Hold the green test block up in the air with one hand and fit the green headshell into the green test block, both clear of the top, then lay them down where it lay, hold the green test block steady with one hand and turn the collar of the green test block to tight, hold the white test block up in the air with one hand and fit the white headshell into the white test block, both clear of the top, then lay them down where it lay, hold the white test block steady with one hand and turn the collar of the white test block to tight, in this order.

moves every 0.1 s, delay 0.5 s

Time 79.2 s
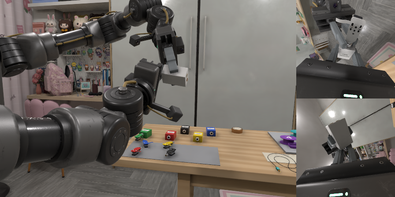C508 R506505401534464587486590542015e448515287 L515509394514572432516566573040e463467488

hold
hold
hold
hold
hold
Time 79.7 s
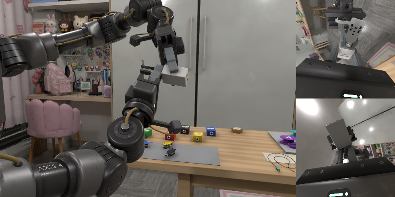C508 R506504400533439572496576565015e444535301 L515509394514572432516567573040e463468488

R500499501492499503500e507481485
R499499502483498507500
R499498502472497511500
R498500502465495513500
R498500501460494514500e508403469
R499502500458494515500
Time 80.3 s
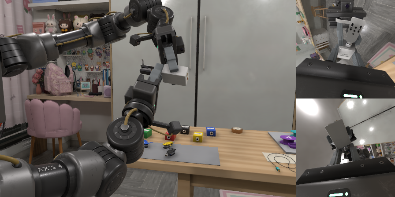C508 R506505400533440572496576565027e444536301 L515509394514571431516567572040e462468488

R500502500458494514500e498399510
R499504499459494514500
R500501498462495514500
R500500498466495512500
R500501498473496509500
